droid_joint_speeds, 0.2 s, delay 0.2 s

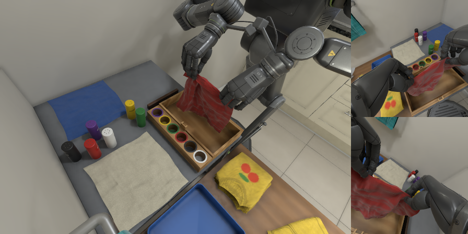R joints 47 12 -64 116 11 -97 62, 424 48 223, 15 8 -98, 97 17 17, 0, tips 17 40 124, 23 51 126, 8 50 126, -13 47 122, -27 49 109. L joints 66 65 -76 130 54 -66 82, 393 183 227, -9 -34 -94, -99 -10 14, 0, tips 17 -45 122, 22 -57 126, 4 -51 124, -12 -48 122, -28 -50 109. Torso joints 397. Base. Camera 755 425 608, -37 -50 -78, -86 50 8

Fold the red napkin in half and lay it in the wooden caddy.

[0.17, 0.15, 0.31, 0.01, 0.32, -0.03, -0.22, 1.00, 0.000, 0.000, 0.000, 0.000, 0.000, 0.000, 0.000, 0.000, 0.000, 0.000, 0.000, 0.000, 0.000, 0.000, 0.000, 0.24, -0.39, 0.11, -0.22, 0.18, -0.32, 0.04, 1.00, 0.000, 0.000, 0.000, 0.000, 0.000, 0.000, 0.000, 0.000, 0.000, 0.000, 0.000, 0.000, 0.000, 0.000, 0.000, 0.000, 0.000, 0.000, 0.00]
